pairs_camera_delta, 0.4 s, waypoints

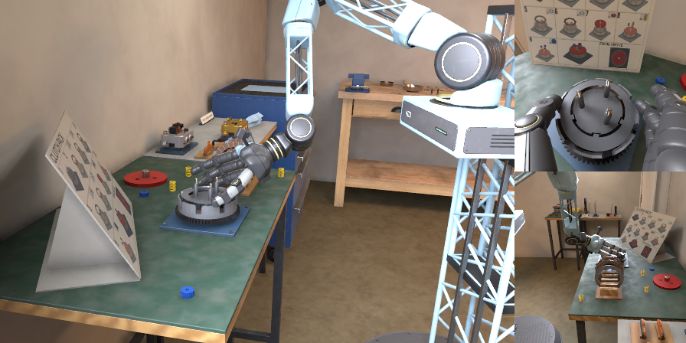R -119 45 1254, -84 53 -14, -33 -29 90, 131, tips 0 -81 176, 30 94 176, 0 74 179, -30 95 177. Base. Camera 1353, 3 -95 -30

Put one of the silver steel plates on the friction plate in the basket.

position x=+0 y=+0 z=+0 grip=+17 thumb thumb_x=+0 thumb_y=-8 thumb_z=+0 index index_x=+0 index_y=+16 index_z=-8 middle middle_x=+0 middle_y=+11 middle_z=+0 ring ring_x=+0 ring_y=+14 ring_z=-8 | base forward=+0 left=+0 turn_left=+0.0
